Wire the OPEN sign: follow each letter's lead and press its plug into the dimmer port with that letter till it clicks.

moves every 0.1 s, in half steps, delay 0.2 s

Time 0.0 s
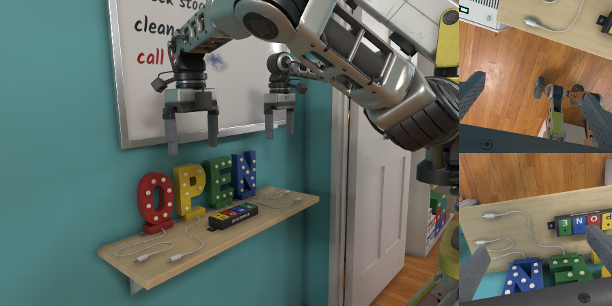C510 R537533501500600500437500423110e603490528 L479529427500600500563500577110e514471364

hold
L499500498
L498498494
L496498486498500501500
L492496477498500504500
L488496467498500504500e510496479
L488494455498500504500e514494474
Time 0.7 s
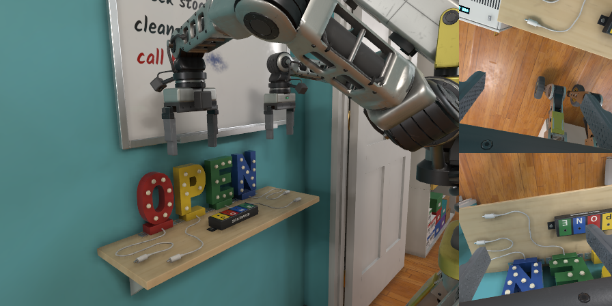C510 R537533501500600500437500422110e603490528 L478529425499600499563501577110e514471362

L487494446495500503500e516498469
L487496439495500503500e515502464
L486498433495500503500e518504458
L489500427e520506454
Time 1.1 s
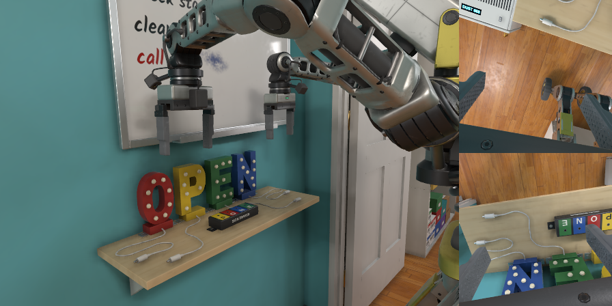C510 R537533501500600500437500422110e603490528 L475528415496600497563505577110e518471355

L494504423496500500500e524510452
L497510421496502500500e523516450
L503516422496504498500e524520449
L507522425498506497500e523526450
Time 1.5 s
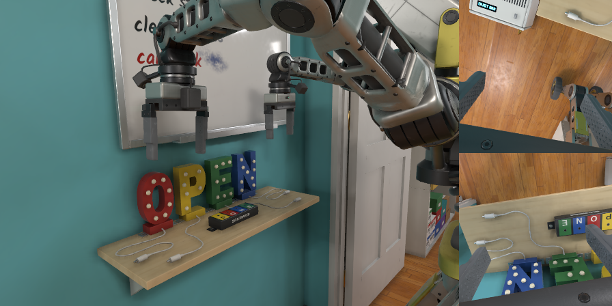C510 R537533501500600500437500422110e603490528 L473528399495600494563507577110e522473344

L511530429497510495500e521532451
L517536437497512492500e519538452
L520542447499514491500e515546457
L525548458501518490500e513552461
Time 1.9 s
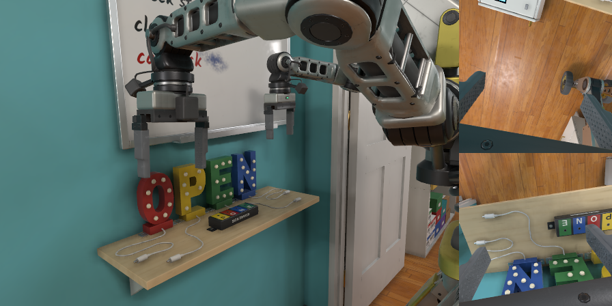C510 R537533501500600500437500422110e603489528 L475533383497600493568507573110e527480334

L527554471502524489500e510554467
L528556484502528489500e502554477
L529556498502530489500e498558482
L531554511504534491500e494562487
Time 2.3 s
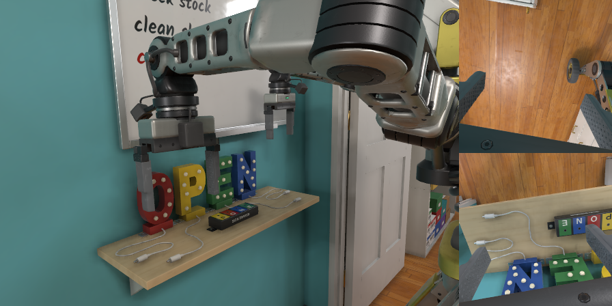C510 R537533501500600500437500422110e603490528 L480544375504600495579500562110e529492326

L529552524504538491500e486562497
L529546534503542493500e480556506
L527540542501544494500e477552512
L525534546502546496500e472546520
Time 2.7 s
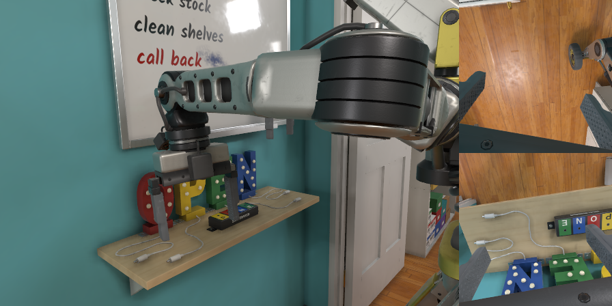C510 R537533501500600500437500422110e603489528 L487555378510599495592493539110e527504325

L522530550501548497500e472544523
Re499498498 L522520553500548500500e469534529
L520514554499548503500e468524532
L518508555496552505500e464518537
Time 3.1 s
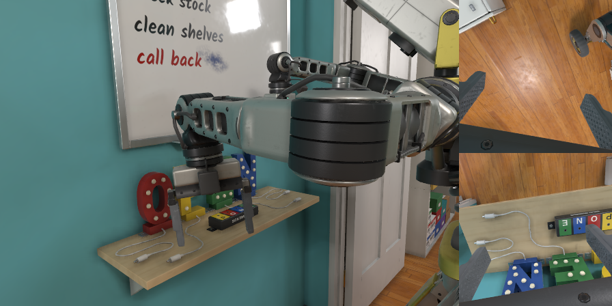C510 R537533501500600500437500422110e603489528 L492562389510599493599491505110e521513330

L516502551494550506500e467512538
L512498545495544508500e470502538
L509496540494542509500e474498533
L506492536492540510500e475498532
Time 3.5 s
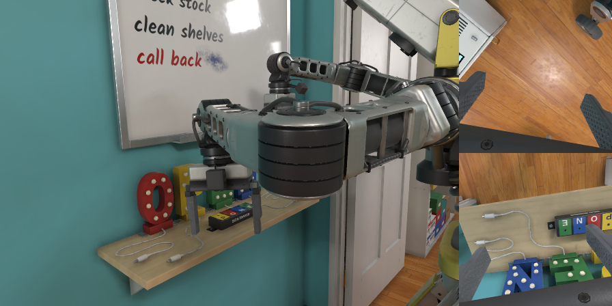C510 R537533501500600500437500422110e603489528 L495564399502599487595494470110e514516338

L506492532492536510500e478494533
L506490527492532510500e481488529
L502490522492528510500e484488527
L500488519494526509500e487486520
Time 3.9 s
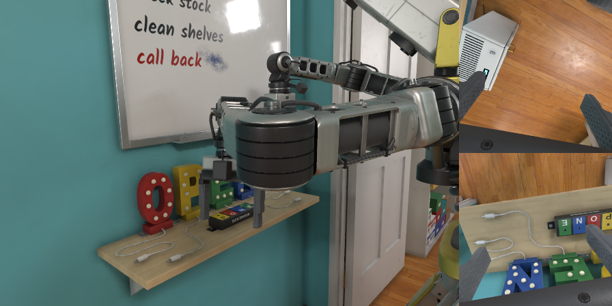C510 R537533501500600500437500422110e603489528 L497562407491598483583498445110e509514346

L501490516494522509500e489486519
L500492512494516506500e491490515
L501492509496512505500e492492514
L499494506496510505500e494494509
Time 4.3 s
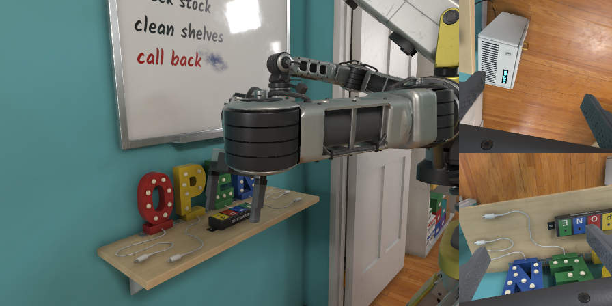C510 R537533501500600500437500422110e603489528 L497560411481596480572500431110e507512350

hold
hold
L500500500
hold
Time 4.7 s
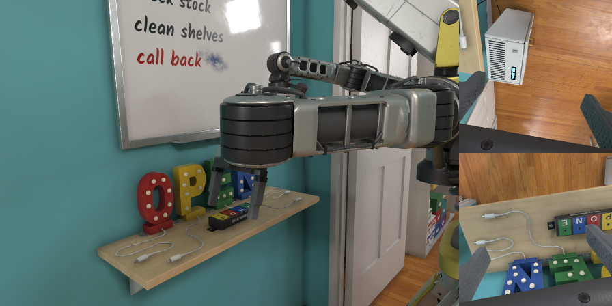C510 R537533501500600500437500422110e603489528 L497559412477595479568500427110e506511351

hold
L487506513497500502460
L471516528496502505460
L453526542493502507460
L442532551490500511460e477506564
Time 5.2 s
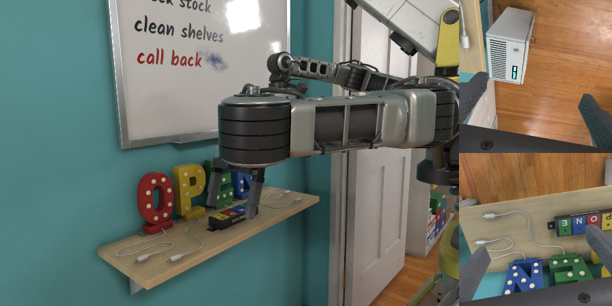C510 R537533501500600500437500422110e603489528 L494560414476594478568500426074e505511355

L437536554490500514460e479504575
L437540554490500514485
L441544552488500515500
L443548548485502517500
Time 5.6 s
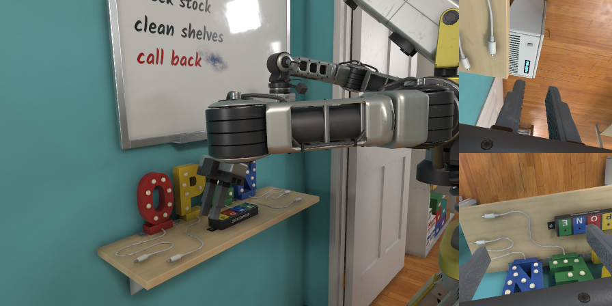C510 R537533501500600500437500422110e603489528 L481568425468590470568500427020e500513370

L447556543482502521500
L454560536482500521500
L470552524486500516500
L486540511491502513500
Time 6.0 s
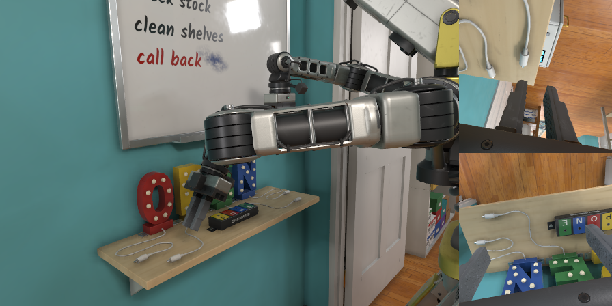C510 R537533501500600500437500422110e603489528 L470580435457581460568499426020e500519387

L495522503495502508500
hold
hold
hold
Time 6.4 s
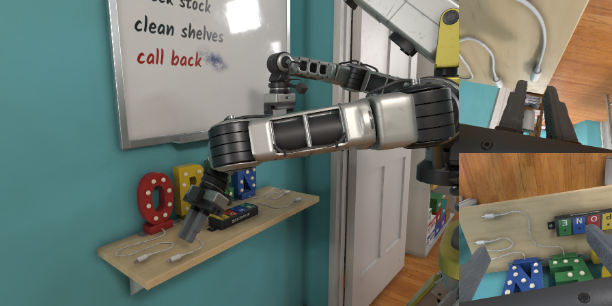C510 R537533501500600500437500422110e603489528 L468585436452576456567500426020e500522391

L489512490
L481526481
L478534476
L478534481
L483528485
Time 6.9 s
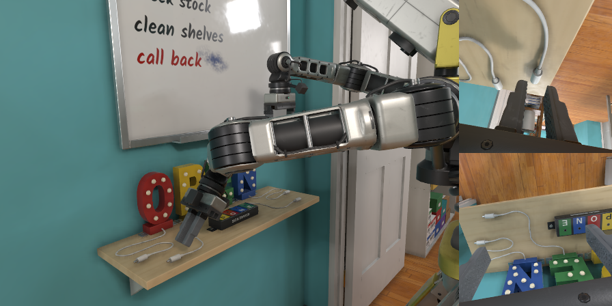C510 R537533501500600500437500422110e603489528 L466588434452576456567500426020e500523389

L489520490
L497512495
hold
hold
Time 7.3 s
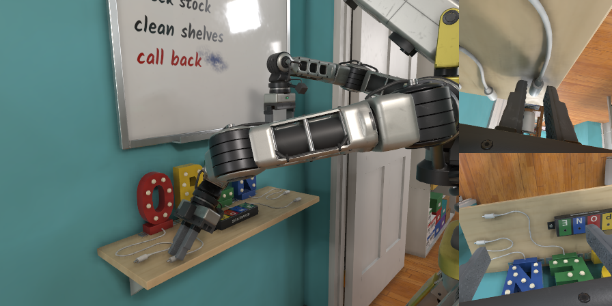C510 R537533501500600500437500422110e603489528 L463594431452576457567500426020e501525388

R505512508503508501460 L500500500500500500479
R509524518507516500460
R513536527512526500460
R516544533514532500460
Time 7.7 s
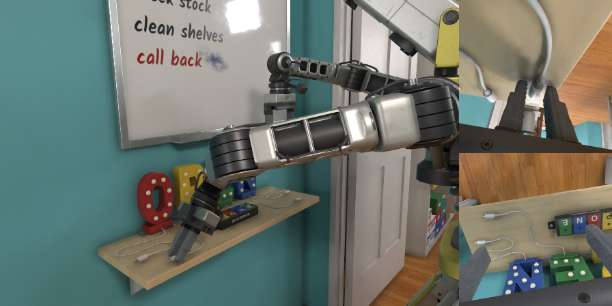C510 R538534502500600501434501425090e604490529 L463594431452576457567500426012e501525388

R519548533515534502460
R518548531514534500485 L501498502
R518546531516534499500 L503486505503498498500
R517544530516534499500 L506470510510496496500
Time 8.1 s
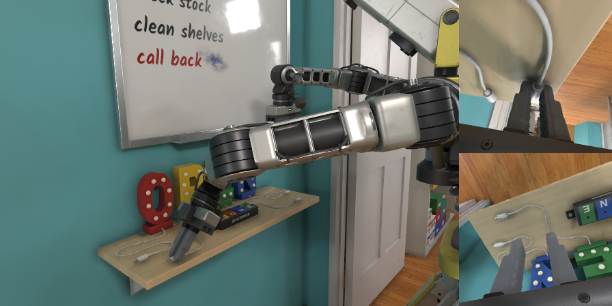C510 R541544509501599512419507442021e607492531 L463594431452576457567500426011e501525388

R516540528515534502500 L511462517521490492500
R514540526515534502500 L516464525527488487500
R514540526516534499500 L522466534531486485500e496480483
R513540525516534499500 L526468540532486487500
